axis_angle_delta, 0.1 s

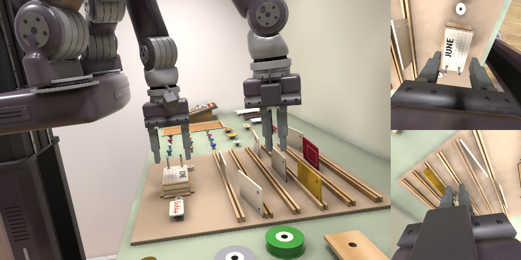R 450 -305 118, 1 0 -100, -92 38 -1, 14. L 253 -180 84, -1 -1 -100, -100 4 1, 57. Base. Camera 275 -832 292, 5 97 -23, 99 -9 -12

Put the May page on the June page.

right position: 2.7 4.0 -0.1; rotation: 0.02 0.02 1.00 5.0
left position: 0.3 1.4 2.4; rotation: -0.64 0.55 -0.54 5.1; gripper: 7.0
base: 0.0 0.0 0.0
